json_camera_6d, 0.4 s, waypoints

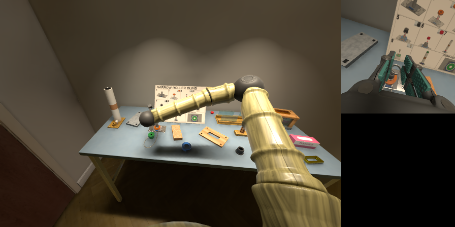R -101 22 827, 9 -3 100, 99 6 -8, 25. Head -11 34. Camera 607, 0 -83 -56
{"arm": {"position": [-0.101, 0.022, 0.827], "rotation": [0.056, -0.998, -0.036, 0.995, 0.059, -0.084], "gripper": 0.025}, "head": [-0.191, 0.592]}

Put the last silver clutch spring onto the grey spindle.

{"arm": {"position": [-0.106, 0.034, 0.839], "rotation": [0.056, -0.998, -0.036, 0.995, 0.059, -0.078], "gripper": 0.017}, "head": [-0.191, 0.592]}
